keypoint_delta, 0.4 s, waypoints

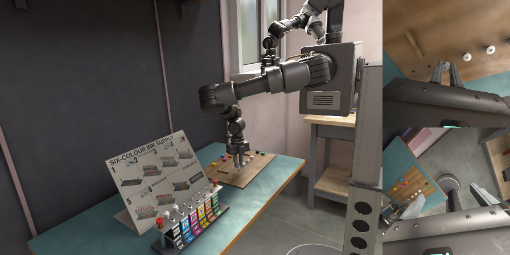R 480 176 1514, 0 100 0, 89 0 46, 110. L 192 560 1137, 0 100 0, 95 0 31, 17. Base. Camera 606, -3 28 96, 100 10 0

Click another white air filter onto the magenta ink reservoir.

R500499500 L474403463493500498510500504 B500500500
